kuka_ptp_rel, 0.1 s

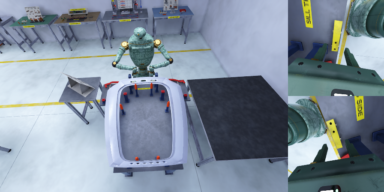R joints 66 35 -94 115 88 -100 30, 352 -124 108, 1 -2 -100, 99 -10 1, 57. L joints 60 38 -88 116 88 -103 16, 350 138 109, 0 1 -100, -99 10 0, 56. Torso joints 354. Base. Camera 1734 15 1481, -60 -1 -80, 4 100 -4

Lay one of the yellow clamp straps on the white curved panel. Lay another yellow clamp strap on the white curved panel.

R: PTP_REL {A1 -2.02, A2 -0.42, A3 -0.25, A4 -2.08, A5 -2.71, A6 1.85, A7 -3.28}
L: PTP_REL {A1 -1.83, A2 -1.48, A3 -0.25, A4 -2.70, A5 -2.52, A6 1.62, A7 0.55}
